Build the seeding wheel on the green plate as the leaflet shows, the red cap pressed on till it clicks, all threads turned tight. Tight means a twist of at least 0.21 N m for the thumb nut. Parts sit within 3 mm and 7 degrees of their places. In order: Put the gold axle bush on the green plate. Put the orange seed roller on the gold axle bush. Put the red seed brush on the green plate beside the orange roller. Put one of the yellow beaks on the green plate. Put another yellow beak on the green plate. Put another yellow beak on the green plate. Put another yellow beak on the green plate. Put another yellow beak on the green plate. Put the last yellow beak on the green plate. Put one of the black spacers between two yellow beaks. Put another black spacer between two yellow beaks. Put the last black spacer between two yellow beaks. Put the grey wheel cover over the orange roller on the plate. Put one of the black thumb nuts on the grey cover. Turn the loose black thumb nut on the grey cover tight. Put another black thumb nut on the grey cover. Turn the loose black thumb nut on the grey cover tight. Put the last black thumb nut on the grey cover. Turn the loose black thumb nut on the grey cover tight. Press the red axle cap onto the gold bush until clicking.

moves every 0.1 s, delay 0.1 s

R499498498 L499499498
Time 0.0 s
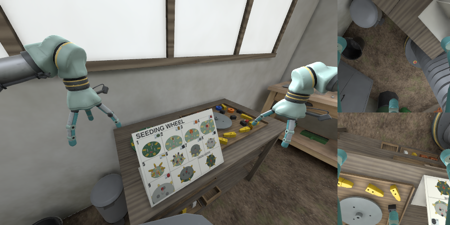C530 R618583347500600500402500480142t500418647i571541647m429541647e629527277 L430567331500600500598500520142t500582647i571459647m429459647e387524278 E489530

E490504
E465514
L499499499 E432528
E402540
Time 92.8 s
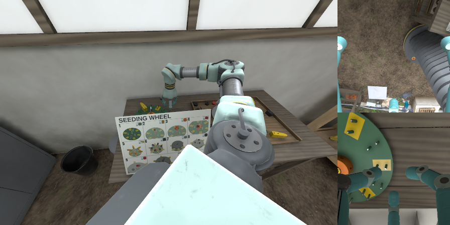C546 R506631386499600501588501453042t500471646i525514647m475515647e572558353 L379560265500600500563500577142t500582647i571459647m429459647e380518196 E450546

R585501475500527500500
R585501475499528500500
R584501475499528500500
R584501475499528500500e553492449
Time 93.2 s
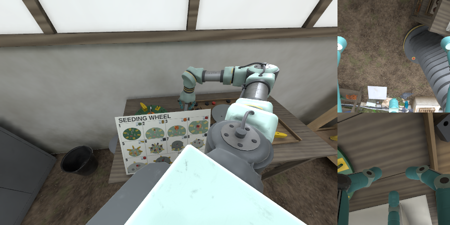C546 R533632380499600501571501429042t500471646i525514647m475515647e593554339 L379560265500600500563500577142t500582647i571459647m429459647e379518196 E450546

R584501475500527500500
R584501476500527500500
R584502475500527500500e537494445
R584501475500527500500e533497444
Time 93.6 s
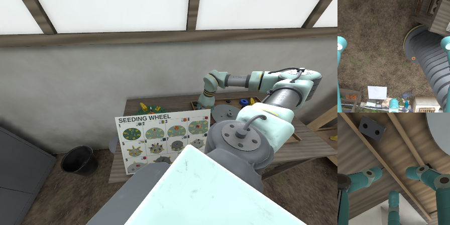C546 R560634373500600501546501411042t500471646i525514647m475515647e608552321 L379560265500600500563500577142t500582647i571459647m429459647e379518196 E450546

R585501475500528499500e528499446
R585501476500528499500
R585502475499528500500
R584502475500527500500e515500456
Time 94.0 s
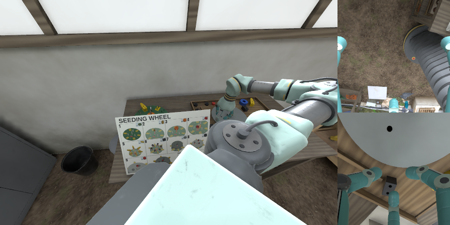C546 R587635366500600501517501401042t500471646i525514647m475515647e617552304 L379561265500600500563500577142t500582647i571459647m429459647e379519197 E450546

R585502475500527500500e512503460
R584501476500527499500e509504466
R585501475500528499500e507506473
R585501475500528499500
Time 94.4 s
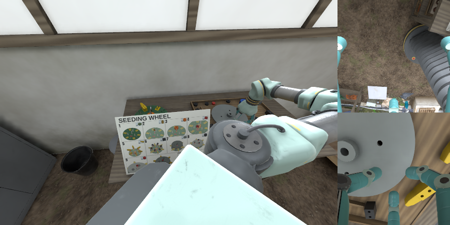C546 R614635359500600500487500401042t500471646i525514647m475515647e620552292 L378560265500600500563500577142t500582647i571459647m429459647e379518197 E450546

R585501475500528500500
R584502476500527500500
R583502476500527499500e499512502
R575501478500524499500e498515510
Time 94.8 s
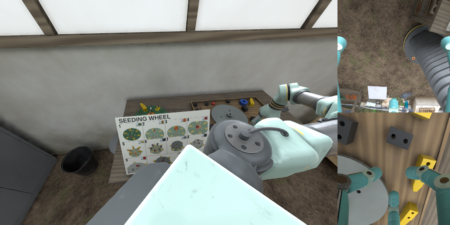C546 R641637352500600500458500409042t500471646i525514647m475515647e621556289 L378561265500600500563500577142t500582647i571459647m429459647e378519197 E450546

R564500480500521499500e497515514
R546499485500515499500
R527499491
hold
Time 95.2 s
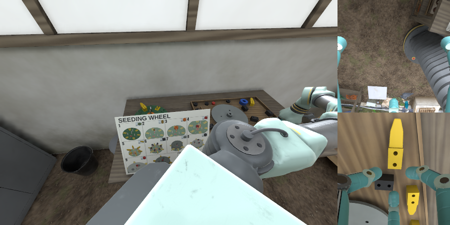C546 R660637347500600500439500421042t500471646i525514647m475515647e620559293 L378560265500600500563500577142t500582647i571459647m429459647e379518197 E450546

hold
hold
hold
R500508499
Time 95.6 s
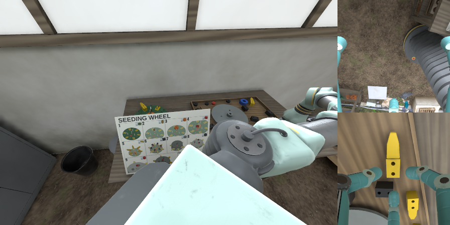C546 R662637346501600500438500422042t500471646i525514647m475515647e620559293 L378560265500600500563500577142t500582647i571459647m429459647e379518197 E450546

R500518500500501501500
R500525500
R500526500
R500518499
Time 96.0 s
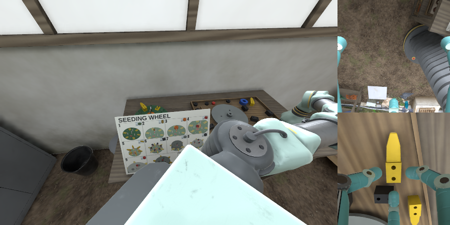C546 R662644347500600499437499422042t500471646i525514647m475515647e619564296 L378560265500600500563500577142t500582647i571459647m429459647e379518197 E450546

hold
hold
hold
hold
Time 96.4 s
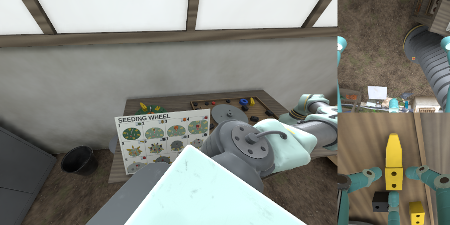C546 R662646347500600499437499422042t500471646i525514647m475515647e618565296 L378560265500600500563500577142t500582647i571459647m429459647e379518197 E450546

hold
R500499499t500504500i496498500m504497500
Rm505497500
Rt500504500i496498500m505497500
Rt500504500i496498500m505497499
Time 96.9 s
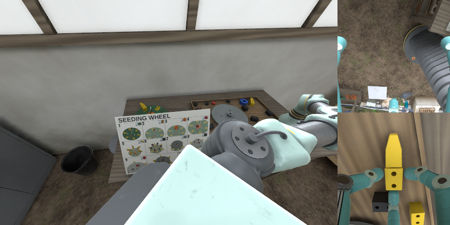C546 R662646347500600499437499422034t500475646i522513647m479512647e618566296 L378560265500600500563500577142t500582647i571459647m429459647e379518197 E450546

Rt500504500i496498500m505497499
Rt500504500i496498500m505497500
Rt500501500i498499500m501499500
Rt500503498i494497497m505497497
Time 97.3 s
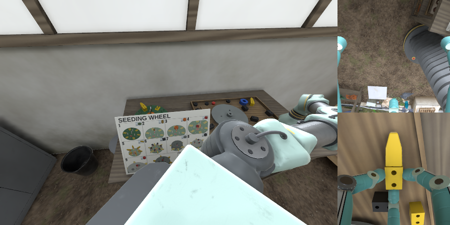C546 R662646347500600499437499422029t500477647i520512647m481511647e618566296 L378560265500600500563500577142t500582647i571459647m429459647e379518197 E450546

R500496499t500506497i491495495m508495495
R497483499m508496496
R491468501501499500500t500507498i493495497
R473462505
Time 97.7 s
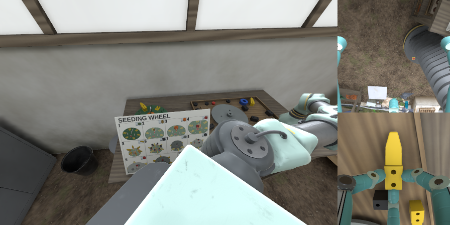C546 R661643347500600500437500422026t500478646i518511646m483509645e619562294 L378560265500600500563500577142t500582647i571459647m429459647e379518197 E450546

R453463509500498500500i493494497e506468475
R434473514500497500500
R424482516500496500500
R420491518500496500500
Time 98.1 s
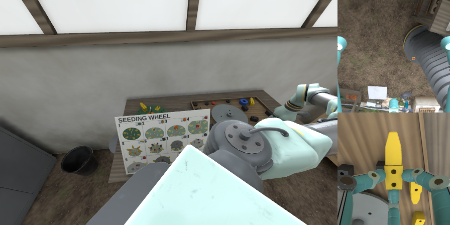C546 R644634351500600500439500421026t500478646i519511646m483510645e621553288 L378560265500600500563500577142t500582647i571459647m429459647e379518197 E450546

R418496518500496500500e499493505
R417499518500496501500e498500511
R417499518500496501500
R417499518500496501500
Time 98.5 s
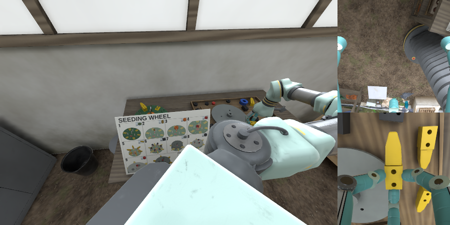C546 R618633357501600500443500418026t500478646i519511646m483510645e621552290 L378560265500600500563500577142t500582647i571459647m429459647e379518197 E450546

R418499518500496501500
R417500517500496501500i493493496m505496498e490508538
R417500518501496500500
R417500518501496500500
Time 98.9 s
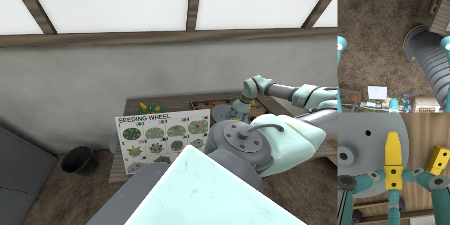C546 R591634363500600500446500416026t500478646i519511646m483509646e618553301 L378560265500600500563500577142t500582647i571459647m429459647e379518197 E450546

R418500518500496501500
R418500518500496501500e472509557
R418500518500496501500e468509558
R418499517500496500500e462509560
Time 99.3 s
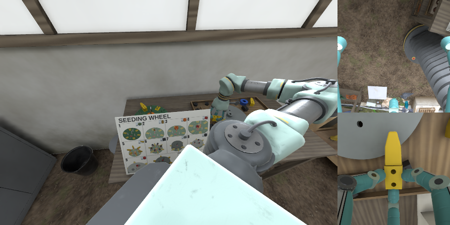C546 R565634369500600500450500413026t500478647i519510646m483509646e610555318 L379560265500600500563500577142t500582647i571459647m429459647e379518197 E450546

R418499518501496500500
R418499517500496500500
R418499518500496501500
R418500518500496501500
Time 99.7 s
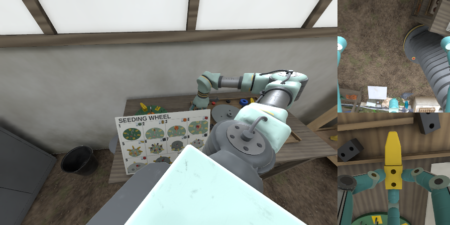C546 R539635374500600500454500411026t500478647i519510646m483509646e596557337 L379560265500600500563500577142t500582647i571459647m429459647e379518196 E450546

R418500518501496501500
R417500517501496500500
R418500517501496500500t500508497i494493497
R421500516500496500500
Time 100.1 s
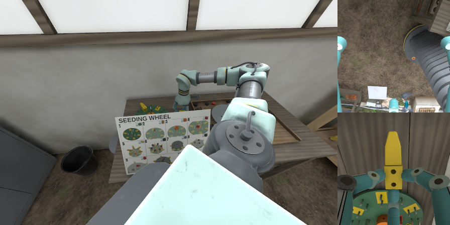C546 R513635380500600500458500409026t500478647i519510646m483509646e575557352 L379560265500600500563500577142t500582647i571459647m429459647e379518196 E450546

R428502515m504497499e430502530
R444507511500497501500e443503521
R463511507t500506497i494494497m503498499e457504514
R481510503i495495497m502498499
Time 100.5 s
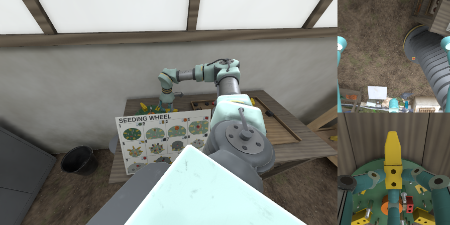C546 R494638384500600499461499408026t500478646i519510646m483509646e557557359 L379560265500600500563500577142t500582647i571459647m429459647e380518196 E450546

R492506500i496495498m501498499
hold
Rt500506498
hold
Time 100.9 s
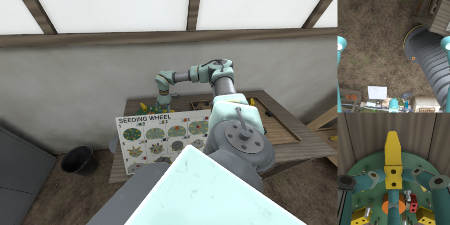C546 R491640385500600500462499408026t500478646i519510646m483510646e554558360 L379560265500600500563500577142t500582647i571459647m429459647e379518196 E450546

hold
R499499499501502498500
R498500499501503497500
R498503499
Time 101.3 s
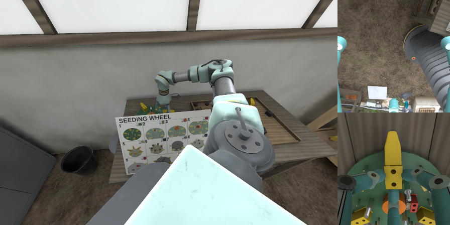C546 R491640385501600500460500408026t500478646i519510646m483510646e553558360 L379560265500600500563500577142t500582647i571459647m429459647e379518196 E450546

R499507499500502498500
R500512499
R500514499
R500513499
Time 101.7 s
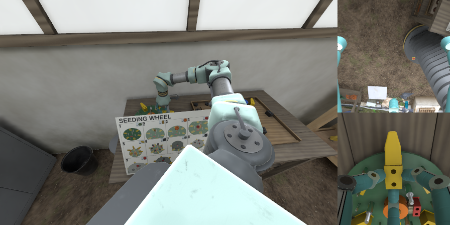C546 R491643385503600500459501409026t500478646i519510646m483510646e552559361 L379560265500600500563500577142t500582647i571459647m429459647e379518196 E450546

R500510499
R500506498
hold
hold
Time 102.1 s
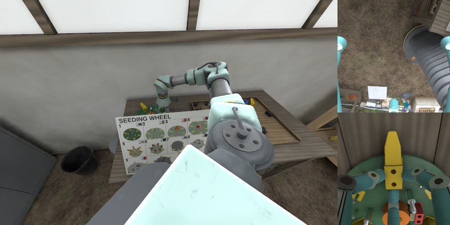C546 R491647385503600500459501409026t500478646i519510646m483510646e550561361 L379560265500600500563500577142t500582647i571459647m429459647e379518196 E450546

hold
Rt500504498i496496498m501499499
Rt500501500i499499500m501500500
Rt500499500i501500500m499500500
Rt500498500i502501500m498501500
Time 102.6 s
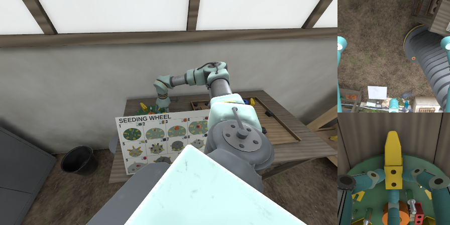C546 R491647385503600500459501409029t500476646i520511647m482510646e550561361 L379560265500600500563500577142t500582647i571459647m429459647e379518196 E450546

Rt500497500i503501500m497502500
Rt500497500i503501500m497502500
Rm497502500
Ri501501500m497502500
Ri501501500
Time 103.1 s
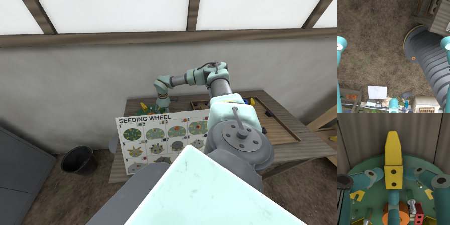C546 R491647385503600500459501409035t500474646i523512647m478512646e550561361 L379560265500600500563500577142t500582647i571459647m429459647e379518196 E450546

R500497499
R501495499
R506483497500499500500
R515471493500497500500t500496500i503502500m496502500
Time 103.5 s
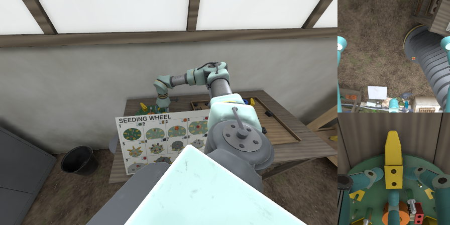C546 R491646385503600500459501409037t500473646i524513647m477513646e551561361 L379560265500600500563500577142t500582647i571459647m429459647e380518196 E450546

R536468486500494500500
R557475478500490500500t500496500i503502500
R573485472500488501500
R579492469500486501500
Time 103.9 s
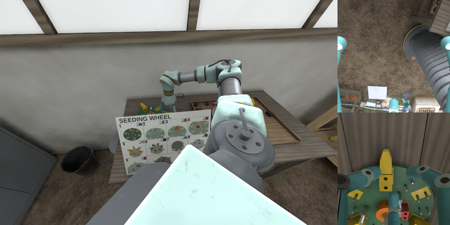C546 R506637380502600500467501406045t500469646i527515647m473515646e568557355 L379560265500600500563500577142t500582647i571459647m429459647e380518196 E450546

R581497467500486500500
R581499467500486500500e569501451
R581500467499486500500e566503445
R581500468499486500500
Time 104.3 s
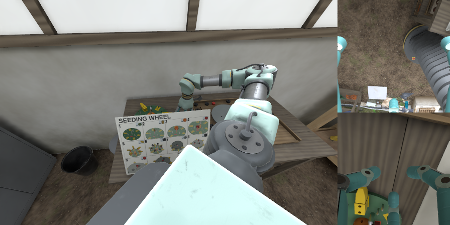C546 R531637371501600501482501402046t500469646i527515647m473515646e591557341 L379560265500600500563500577142t500582647i571459647m429459647e379518196 E450546

R581501467499486500500
R581501466500486500500
R581501464500486500500e546491430
R579500463500486500500e540488428
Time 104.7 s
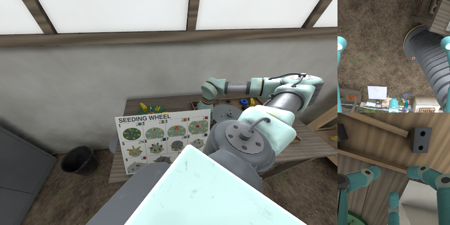C546 R554637362501600500495500400046t500469646i527515647m473515646e605556325 L379560265500600500563500577142t500582647i571459647m429459647e379518196 E450546

R578500461500486500500e533487428
R577500458500486500500e526484429
R575501456500486500500e521482429
R573503454500486500500e515484432
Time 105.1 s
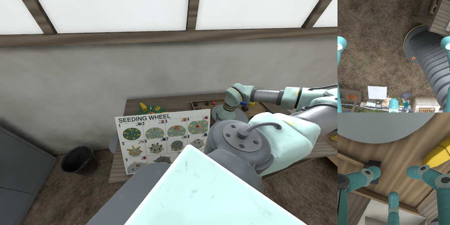C546 R581638349500600501513501401046t500469646i527515647m473515646e619551296 L379560265500600500563500577142t500582647i571459647m429459647e379518197 E450546

R565507458500487500500
R554512464500489500500
R536519475
R519522486
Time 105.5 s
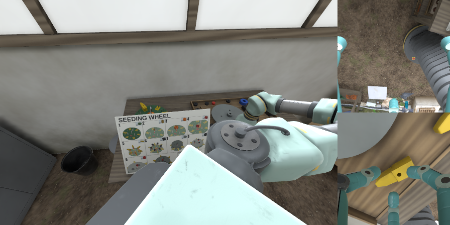C546 R599641339500600501524501403046t500469646i527515647m473515646e622547283 L378560265500600500563500577142t500582647i571459647m429459647e379518197 E450546

R507518494
hold
hold
hold
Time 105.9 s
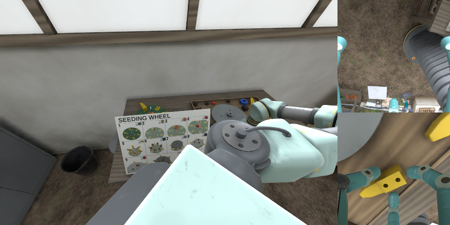C546 R602646336500600500526500403046t500469646i527515647m473515646e622550280 L378560265500600500563500577142t500582647i571459647m429459647e379518197 E450546

hold
hold
Rt500504500i496498500m503499500
Rt500505500i495498500m504498500
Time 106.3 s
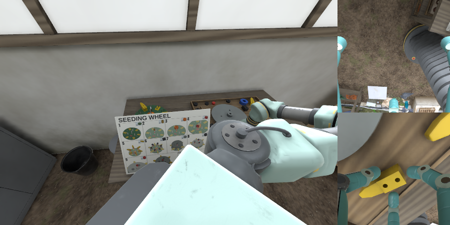C546 R602646336500600501526500403046t500469646i527515647m473515646e622550280 L378560265500600500563500577142t500582647i571459647m429459647e379518197 E450546

Ri495498500
Rt500505500i495497500m504498500
Rt500505500i495497500m504498500
Rt500505500i495497500m504498500
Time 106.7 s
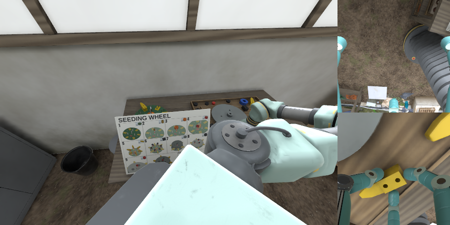C546 R602646336500600500526500403032t500476646i520512647m478513646e622550280 L378560265500600500563500577142t500582647i571459647m429459647e379518197 E450546

Rt500505500i495497500m504498500
Rt500499500i499499500m504498500
Rt500503499i496497498m503498499
Rt500506497i492495495m507495496
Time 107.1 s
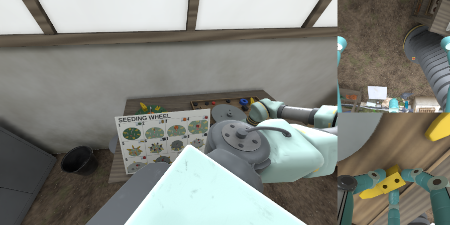C546 R602646336500600500526500403028t500477647i518510647m480512647e622550280 L378560265500600500563500577142t500582647i571459647m429459647e379518197 E450546

R500496499t500506498i494497497m505497497
R496483501
R489469505500499500500m504497498e499484502
R471464515500497500500m505496498e497485517
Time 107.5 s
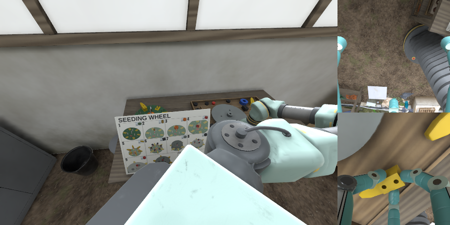C546 R601644337500600500526500403026t500478646i517510646m481512646e622549280 L378560265500600500563500577142t500582647i571459647m429459647e379518197 E450546

R453467526500496500500t500505498e495491535
R437475534500495500500i495497498m506495497e491498553
R430482538500495500500t500506498i494496498m507494497e488504562
R427488539500495501500e481508570
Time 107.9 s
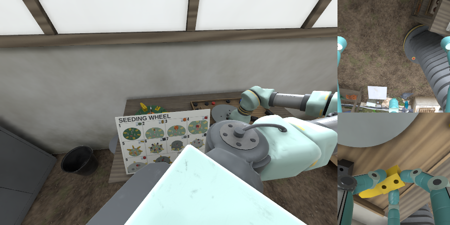C546 R584634347501600500531500405026t500479646i516510646m481511646e620546294 L378560266500600500563500577142t500582647i571459647m429459647e379518197 E450546

R426490539500495501500e477511571
R425491537500494501500e470513573
R424491534501494500500e466514571
R422492531501494500500e458514571
